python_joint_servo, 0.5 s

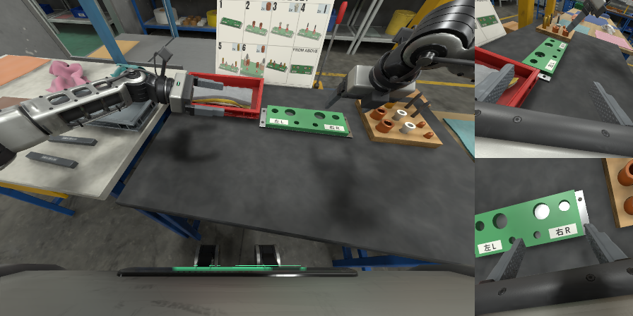R joints 105 68 -102 119 -109 75 64, 473 -296 935, 47 -8 -88, -17 -98 -1, 87. L joints 68 46 -78 87 -27 46 -86, 503 51 937, 7 -98 -21, -100 -7 0, 110. Torso joints 341. Base. Head 0 55. Camera 112 0 1203, 57 0 -82, 0 -100 0
right.servo_j([1.829, 1.182, -1.782, 2.075, -1.908, 1.312, 1.121])
right.gripper.move(0.087)
left.servo_j([1.181, 0.801, -1.366, 1.511, -0.465, 0.800, -1.499])
left.gripper.move(0.110)
torso.move(0.341)
base.move(0.000, 0.000, 0.000)
head.move(0.001, 0.958)

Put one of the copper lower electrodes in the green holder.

right.servo_j([1.812, 1.401, -1.748, 1.990, -1.859, 1.257, 0.808])
right.gripper.move(0.064)
